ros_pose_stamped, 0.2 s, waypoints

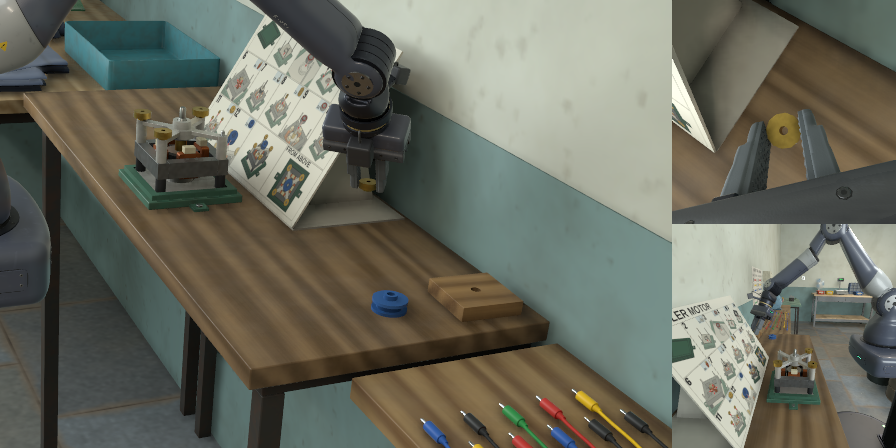R 623 -19 920, 34 38 -86, 75 -66 1, 26. Camera -128 -1303 1442, 45 81 -37, 89 -44 10
pose: {position: {x: 0.6233, y: -0.0191, z: 0.9199}, orientation: {x: -0.877, y: -0.401, z: -0.243, w: 0.107}}
gripper: {position: 0.0258}

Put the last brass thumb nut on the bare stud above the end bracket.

pose: {position: {x: 0.5804, y: -0.0063, z: 0.9483}, orientation: {x: -0.859, y: -0.442, z: -0.229, w: 0.121}}
gripper: {position: 0.0003}
